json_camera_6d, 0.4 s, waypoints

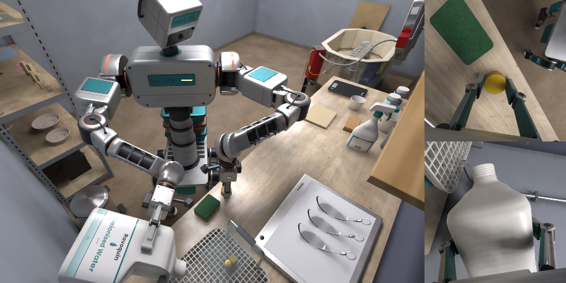R -177 291 575, -13 69 -71, 33 -64 -69, 117. L 58 200 929, 1 71 70, -6 -70 71, 46. Camera 824, -1 -71 -70
{"right": {"position": [-0.177, 0.291, 0.575], "rotation": [0.934, 0.325, 0.151, 0.335, -0.642, -0.690], "gripper": 0.117}, "left": {"position": [0.058, 0.200, 0.929], "rotation": [-0.998, 0.048, -0.034, -0.058, -0.701, 0.711], "gripper": 0.046}}

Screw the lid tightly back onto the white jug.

{"right": {"position": [-0.175, 0.289, 0.571], "rotation": [0.904, 0.372, 0.210, 0.410, -0.616, -0.673], "gripper": 0.108}, "left": {"position": [0.061, 0.134, 0.867], "rotation": [-0.978, 0.148, -0.144, -0.207, -0.685, 0.699], "gripper": 0.037}}
